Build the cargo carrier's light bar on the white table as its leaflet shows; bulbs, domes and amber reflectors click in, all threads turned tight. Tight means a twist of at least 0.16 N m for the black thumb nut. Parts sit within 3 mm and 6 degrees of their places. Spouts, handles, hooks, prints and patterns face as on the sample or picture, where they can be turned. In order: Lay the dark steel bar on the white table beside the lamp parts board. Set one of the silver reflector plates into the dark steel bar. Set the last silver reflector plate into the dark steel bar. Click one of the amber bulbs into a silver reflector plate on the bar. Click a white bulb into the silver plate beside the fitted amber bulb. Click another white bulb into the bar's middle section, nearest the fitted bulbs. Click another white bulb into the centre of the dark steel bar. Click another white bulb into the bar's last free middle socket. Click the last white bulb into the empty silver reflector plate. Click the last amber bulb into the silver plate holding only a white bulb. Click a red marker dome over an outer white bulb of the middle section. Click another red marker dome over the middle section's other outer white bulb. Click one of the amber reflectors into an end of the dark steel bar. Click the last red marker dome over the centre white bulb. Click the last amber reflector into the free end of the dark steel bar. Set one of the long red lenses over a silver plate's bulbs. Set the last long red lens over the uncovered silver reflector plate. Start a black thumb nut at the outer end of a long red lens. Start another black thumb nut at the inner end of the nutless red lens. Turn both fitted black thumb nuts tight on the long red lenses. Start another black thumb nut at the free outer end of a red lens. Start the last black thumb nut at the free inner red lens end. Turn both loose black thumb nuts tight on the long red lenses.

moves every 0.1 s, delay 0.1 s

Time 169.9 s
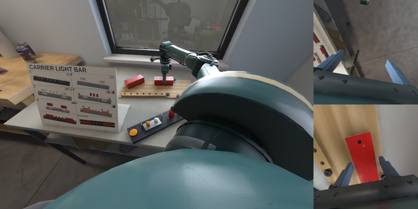C546 R511608418498600500501500600068e548552352 L374550255501600500438500422110e388505182 E448546

R500505500
hold
R500500500
R500500500500500500480
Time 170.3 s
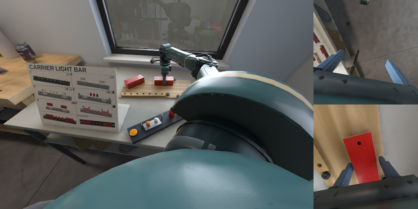C546 R511609418498600500501500600068e548552352 L374550255501600500438500422110e389505182 E448546

hold
hold
hold
hold
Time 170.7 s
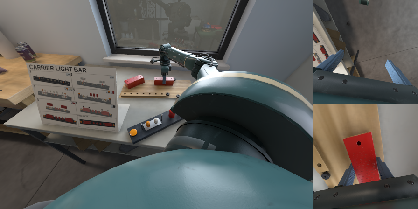C546 R511609418498600500501500600052e547552352 L374550255501600500438500422110e388505182 E448546

hold
R500500500500500500495
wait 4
R500491499
R499483497
R498475490500499500500
R496473480500497500500
